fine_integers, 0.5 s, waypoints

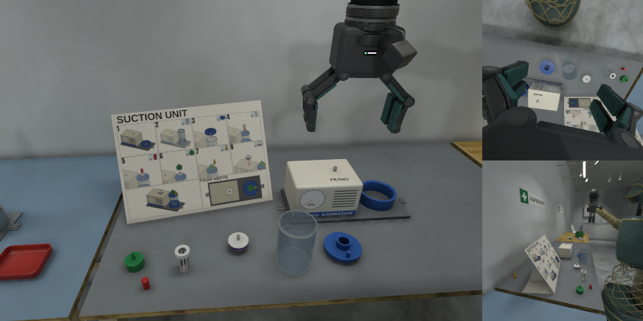R 474 236 384, 0 0 -100, 0 100 0, 112. Base. Camera 30 380 597, 84 5 -54, 5 -100 -1
47432,23570,38444,0,-31415,2,11200,0,0,0

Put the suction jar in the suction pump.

48916,25004,35105,-1412,-31388,-2,11200,0,0,0
